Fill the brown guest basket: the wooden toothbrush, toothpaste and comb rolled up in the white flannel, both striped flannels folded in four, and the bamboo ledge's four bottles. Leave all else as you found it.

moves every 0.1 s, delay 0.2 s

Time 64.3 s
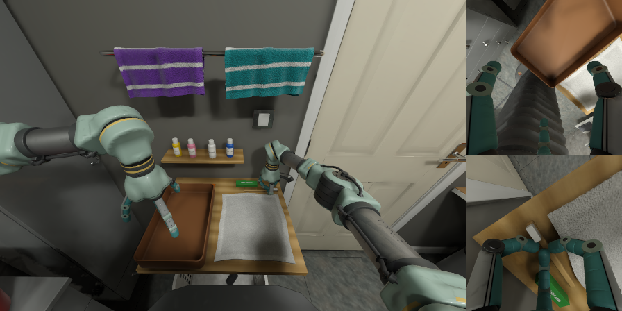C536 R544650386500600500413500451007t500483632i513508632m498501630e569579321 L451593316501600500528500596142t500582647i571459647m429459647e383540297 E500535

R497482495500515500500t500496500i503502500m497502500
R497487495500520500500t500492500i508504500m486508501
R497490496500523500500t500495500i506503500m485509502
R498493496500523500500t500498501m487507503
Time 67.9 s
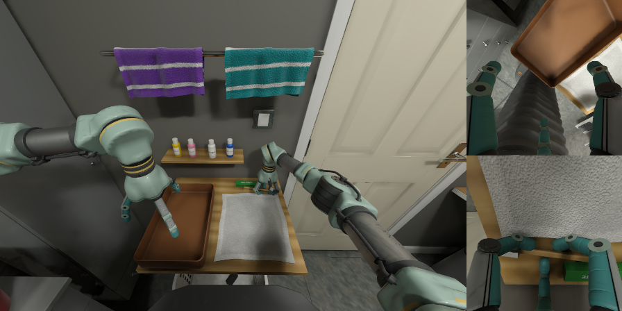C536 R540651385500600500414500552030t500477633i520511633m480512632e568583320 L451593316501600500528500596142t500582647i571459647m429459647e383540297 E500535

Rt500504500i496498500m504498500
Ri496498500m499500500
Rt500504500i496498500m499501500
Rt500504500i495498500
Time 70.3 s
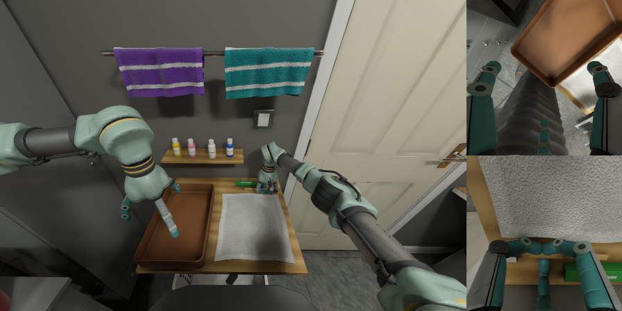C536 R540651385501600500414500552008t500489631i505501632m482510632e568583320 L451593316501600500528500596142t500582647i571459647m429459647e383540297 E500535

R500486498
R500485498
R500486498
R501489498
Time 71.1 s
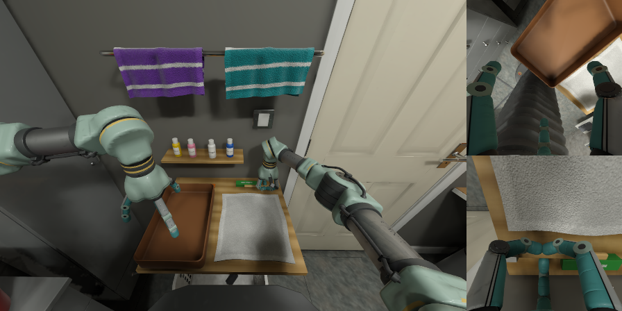C536 R540645384501600500414500552008t500489631i505501632m482510632e570580320 L451593316501600500528500596142t500582647i571459647m429459647e383540297 E500535

R499491493
R497485486500499500500
R494480474
R492480463500498500500
R489486454
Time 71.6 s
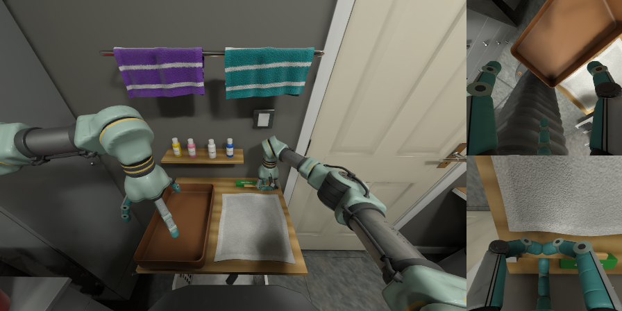C536 R540643383501600500414500551008t500489631i505501632m482510632e572579320 L451593316501600500528500596142t500582647i571459647m429459647e383540297 E500535

R487492449500498501500
R485497445
R483498443499498501500
R483499442
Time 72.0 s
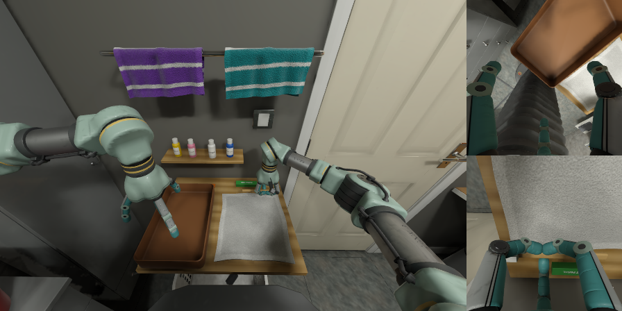C536 R536639370501600501413500550008t500489631i505501632m482510632e582579317 L451593316501600500528500596142t500582647i571459647m429459647e383540297 E500535

R483499441
R484499442499499500500
R486499443
R488500445499498500500
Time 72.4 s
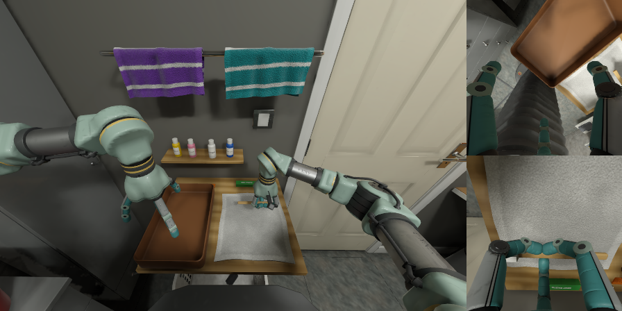C536 R531639353500600501413500549008t500489631i505501632m482510632e589583314 L451593316501600500528500596142t500582647i571459647m429459647e383540297 E500535

R490503448
R492510450
R493515455
R496519466
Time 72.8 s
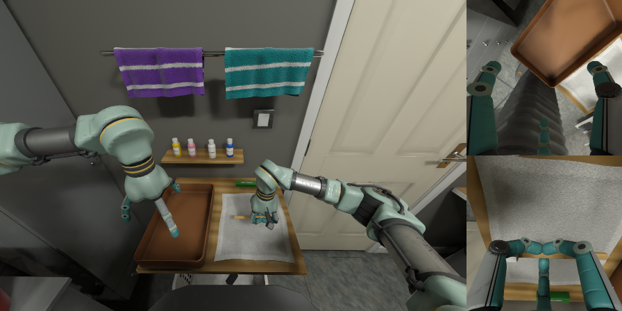C536 R527640336500600500412500547008t500489631i505501632m482510632e592586312 L451593316501600500528500596142t500582647i571459647m429459647e383540297 E500535

R498519478
R499517489
R500514495
R500511498
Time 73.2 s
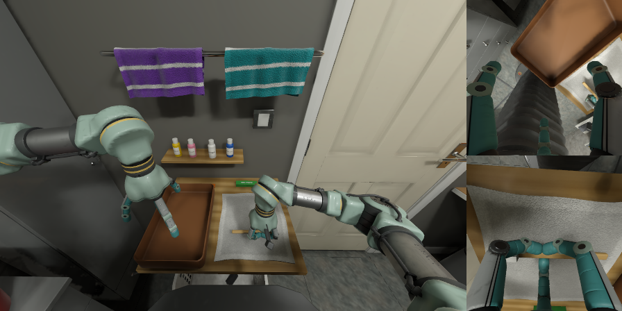C536 R525645327500600500412500547008t500489631i505501632m482510632e593591309 L451593316501600500528500596142t500582647i571459647m429459647e383540298 E500535

R500508499
hold
R501502499
hold
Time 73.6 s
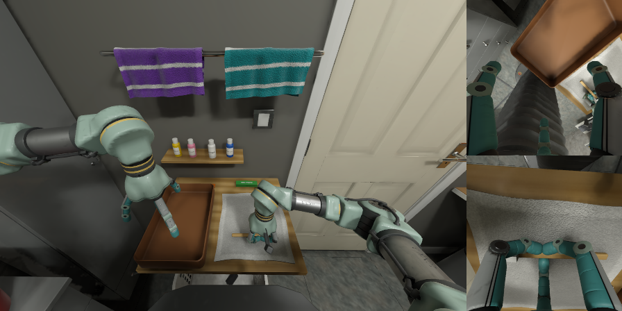C536 R525649326500600500412500547008t500489631i505501632m482510632e593594308 L451593316501600500528500596142t500582647i571459647m429459647e383540298 E500535

hold
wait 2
Rt500501499i497500497
Rt500495500i504504499m502500499
Rt500489501i513509500m498502500
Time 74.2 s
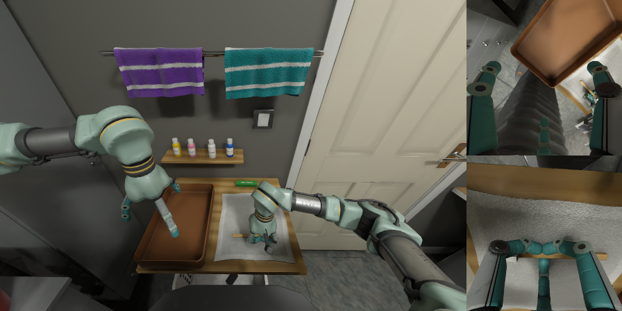C536 R525650326500600500412500547008t500489631i505501632m482510632e593594308 L451593316501600500528500596142t500582647i571459647m429459647e383540298 E500535

Rt500488502i515510501m497502501
Rt500491501i513509501m496502501
Ri507504500m498501500
Ri502501500
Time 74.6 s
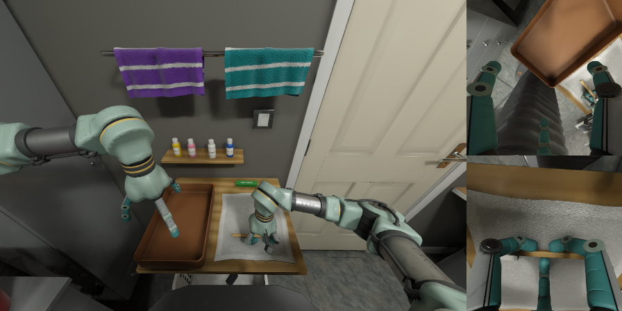C536 R525650326500600500412500547026t500478633i517509632m480511632e593594308 L451593316501600500528500596142t500582647i571459647m429459647e383540298 E500535

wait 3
R500490499
R500482499
R500475500501499500500
R500474501501497500500
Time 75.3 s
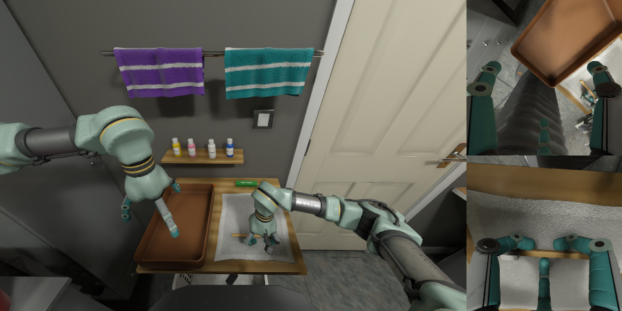C536 R525649326500600500412500547032t500476633i521512633m479512632e593594308 L451593316501600500528500596142t500582647i571459647m429459647e383540298 E500535

R501475505500495500500
R501476509500493500500
R501477516500492500500
R500479519500491500500
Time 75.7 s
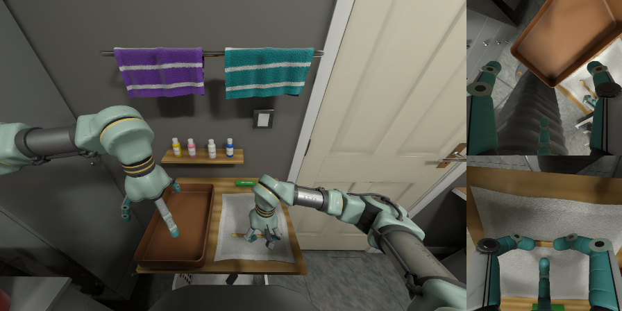C536 R525642326500600500411500545032t500476633i521512633m479512632e593590310 L451593316501600500528500596142t500582647i571459647m429459647e383540298 E500535

R500485516
hold
hold
hold
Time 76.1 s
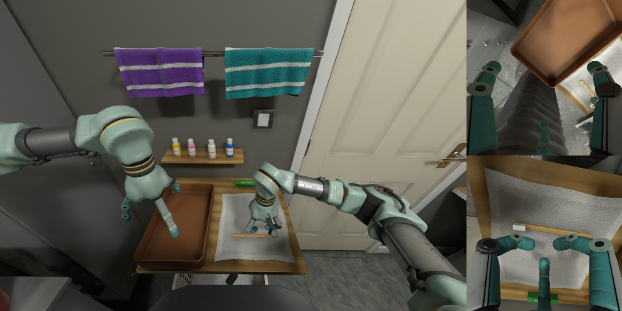C536 R525636332500600500407500537032t500476633i521512633m479512632e592584312 L451593317501600500528500596142t500582647i571459647m429459647e383540298 E500535

R501498499
hold
Rm500500501
Rt500494506i506504506m494503506
Rt500476514i521513514m479512514
Rt500461515i534520515m466520515
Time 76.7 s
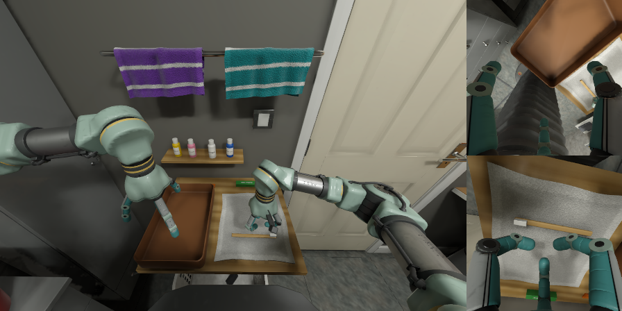C536 R525635333500600500407500536032t500476633i521512633m479512632e592583313 L451593316501600500528500596142t500582647i571459647m429459647e383540297 E500535

Rt500456508i539523508m461523508
Rt500466500
Rt500480498i518510498m482510498
Rt500491498i509505498m491505498
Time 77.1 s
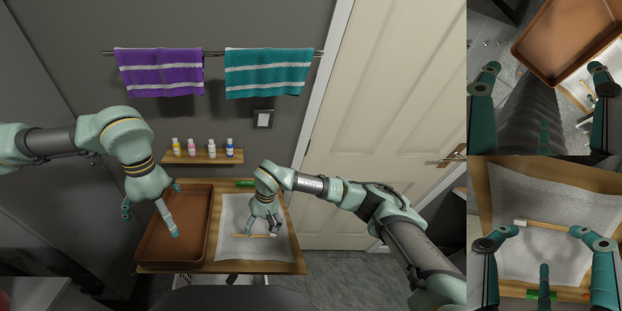C536 R525635333500600500407500536106t500438649i553531649m447531649e592583312 L451593316501600500528500596142t500582647i571459647m429459647e383540297 E500535

hold
hold
R500499502501498500500t500506500i497498500m503498500
R500499506501495500500t500514500i490494500m510494500
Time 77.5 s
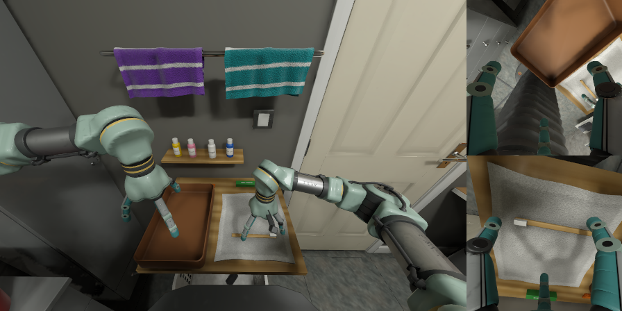C536 R525635333500600500407500536142t500418647i570541647m430541647e592583312 L451593316501600500528500596142t500582647i571459647m429459647e383540297 E500535

R500498511502492500500i490494500m510494500
R501498515502489500500t500509500i491495500m509495500
R501498518502487500500t500505500i491495500m509495500
R501498520503486500500t500504500i491495500m510495500
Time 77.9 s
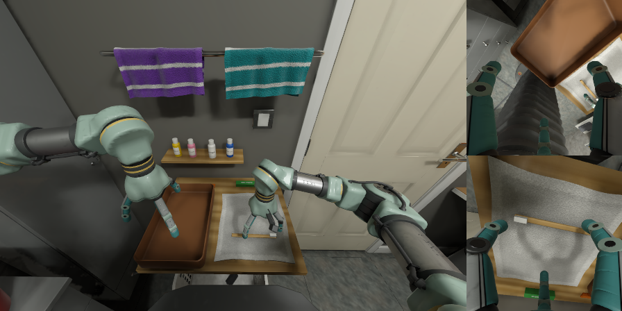C536 R525635334500600501406500533126t500430647i562536647m438536647e592583313 L451593316501600500528500596142t500582647i571459647m429459647e383540298 E500535

R501498521503486499500t500505500i491495500m509495500
R501498521503486499500t500506500i491495500m509494500
R501498521503486499500t500507500i491494500m509494500
R501498521503486500500t500508500i491494500m510494500
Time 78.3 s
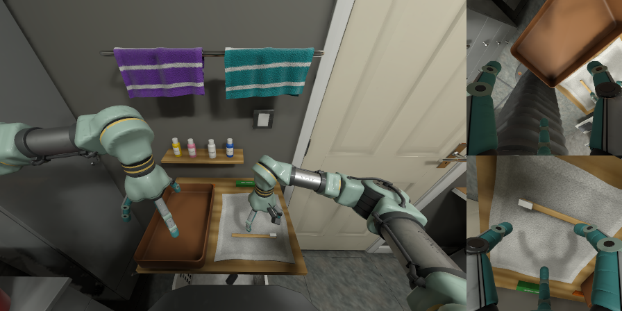C536 R525635340500600503402499519106t500436647i552530647m449530647e591580314 L451593316501600500528500596142t500582647i571459647m429459647e383540297 E500535

R501498521503486500500t500508500i490494500m510494500
R501498522503486500500t500508500i490494500m510494500
R501499522503486500500t500508500i490495500m509495500
R500499522503486500500t500509500i495497500m505498500
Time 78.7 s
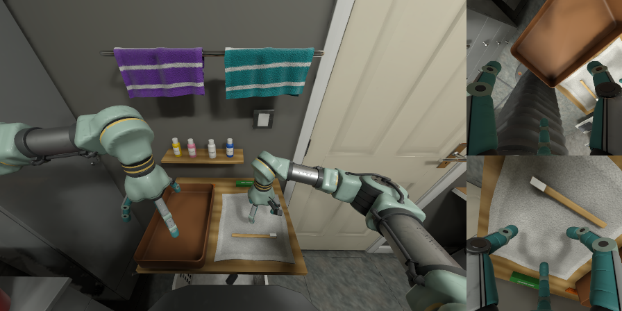C536 R526635347500600506400500504083t500446647i541523647m460523647e590578315 L451593316501600500528500596142t500582647i571459647m429459647e383540297 E500535

R500498522503486500500t500512500i496498500m504498500
R501498522503486500500t500501499i497499499m503499499
R501498523503486500500t500508498i487493496m513493496
R501499522503486500500t500504500i499500500m500499500
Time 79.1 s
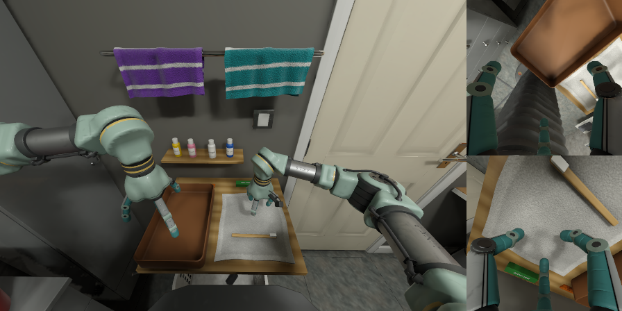C536 R525635354499600509401500489063t500457647i533519647m468519647e588576316 L451593316501600500528500596142t500582647i571459647m429459647e383540297 E500535

R501499523503486500500t500510498i491494497m509495497
R501499523503487500500t500502501i506503502m494503502
R500498523503490500500
R500499523502493500500
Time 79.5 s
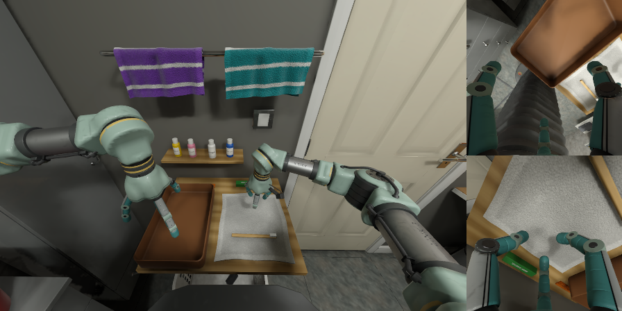C536 R526635362498599511403501475049t500464646i526516646m474515646e586575317 L451593316501600500528500596142t500582647i571459647m429459647e383540297 E500535

R500499524502495500500
R499500524502496499500
R499501524502496499500
R498501524502496500500
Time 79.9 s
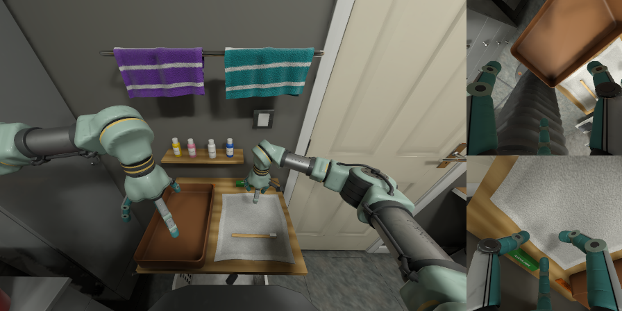C536 R526635369497599513406501466055t500464647i531518647m469518647e583574318 L451593316501600500528500596142t500582647i571459647m429459647e383540297 E500535

R498502524502495500500
R498502525502495500500
R497502525502495500500
R497503525502496500500
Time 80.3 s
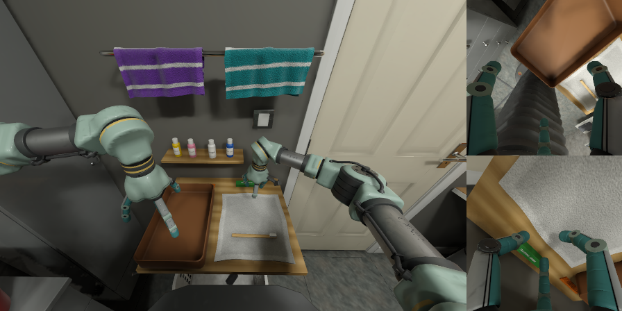C536 R525636377496599514408502462056t500464647i531518647m469518647e578574320 L451593316501600500528500596142t500582647i571459647m429459647e383540297 E500535

R497503525502496500500
R497503525502496500500
R497503524502496500500
R497502522502496500500
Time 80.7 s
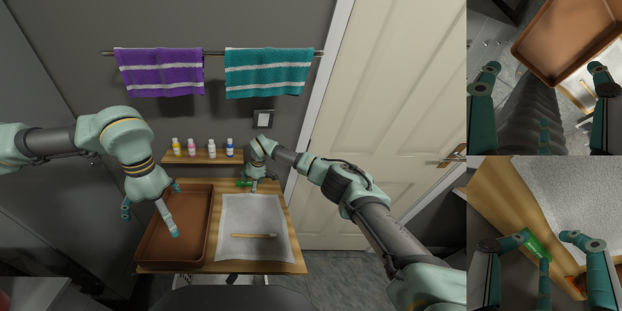C536 R524637385496599516410503457056t500464647i531518647m469518647e571574321 L451593316501600500528500596142t500582647i571459647m429459647e383540297 E500535

R498502518
R499501513502498499500
R500500507
hold
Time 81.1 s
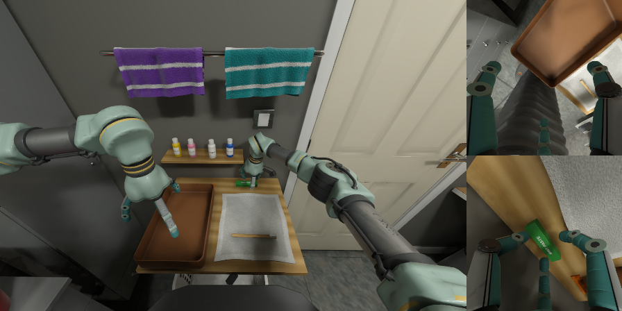C536 R523638393495598517412504453056t500464647i531518647m469518647e563573322 L451593316501600500528500596142t500582647i571459647m429459647e383540297 E500535

hold
hold
hold
R499502501499500500500
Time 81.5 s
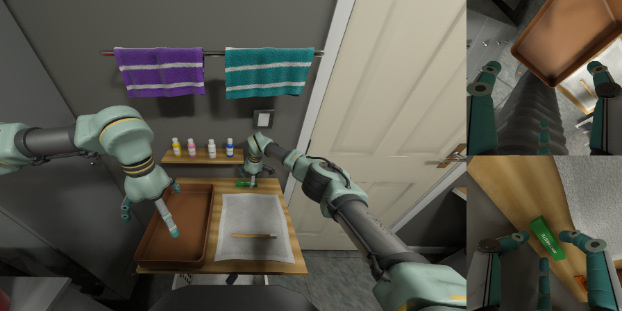C536 R523639395496598518412505453056t500464647i531518647m469518647e560573323 L451593316501600500528500596142t500582647i571459647m429459647e384540297 E500535

R498506503499500499500
R497510505
R498513503499500498500
R499513501499500498500
R501512499
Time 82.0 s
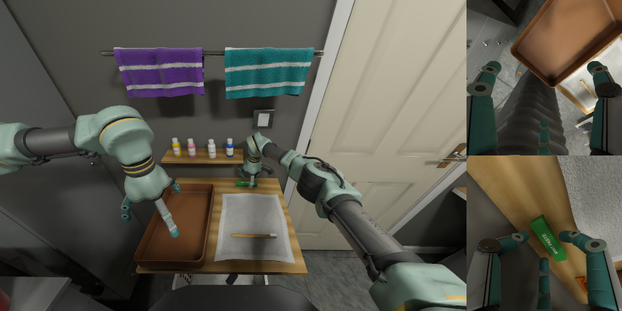C536 R522640396496599517412505453056t500464647i531518647m469518647e555574323 L451593316501600500528500596142t500582647i571459647m429459647e383540297 E500535

R501509498
R502506497
R502504496
hold
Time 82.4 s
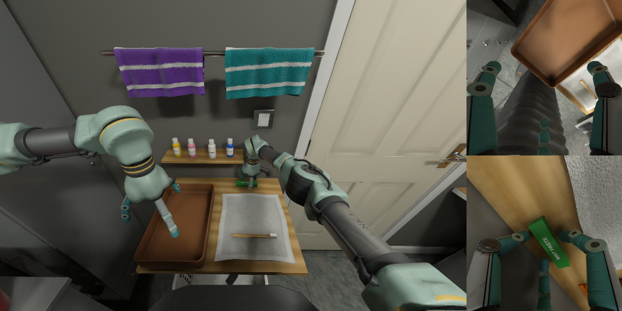C536 R522644397498599516412506452056t500464647i531518647m469518647e548575322 L451593316501600500528500596142t500582647i571459647m429459647e384540297 E500535

R501500496
hold
Ri501500500
hold
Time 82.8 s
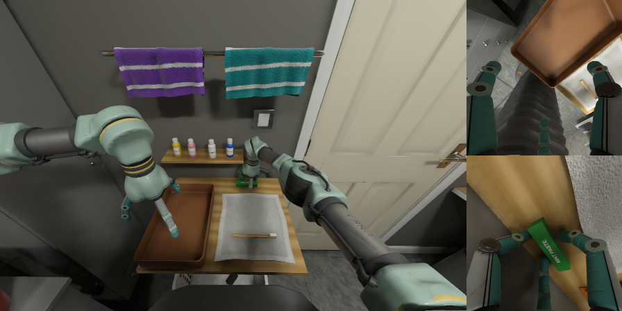C536 R522646397498599516412506453055t500464647i531518647m469518647e548576322 L451593316501600500528500596142t500582647i571459647m429459647e384540297 E500535

Ri501501500
hold
Rt500505500i497498500m504498500
R501499497i496498501m505497500
Rt500505500m505497500
Rt500505500i496498500m505497500
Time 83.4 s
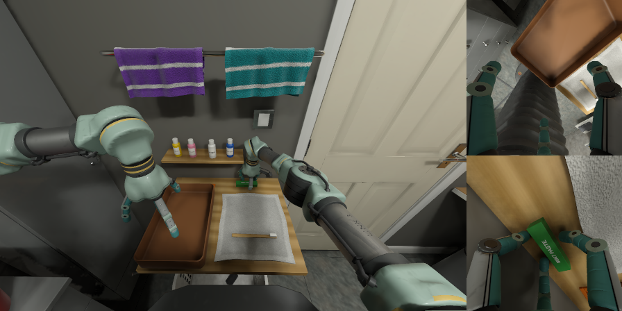C536 R522646397498599516412506453055t500464647i531518646m469518647e547576322 L451593316501600500528500596142t500582647i571459647m429459647e384540297 E500535

Rt500505500i495497500m505497500
Rt500505500i495497500m505497500
Rt500505500i495498500m505497500
Rt500505500i499500500m505497500
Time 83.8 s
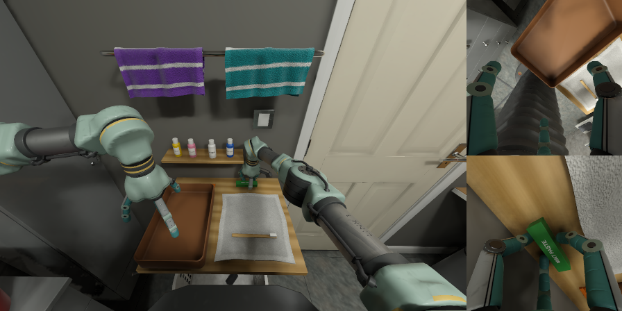C536 R522646397498599516412506453041t500472647i526515647m476514647e547576322 L451593316501600500528500596142t500582647i571459647m429459647e384540297 E500535

Rt500506500m506497500
Rt500506499m506497499
Rt500507499m507497499
Rt500507499m507497499
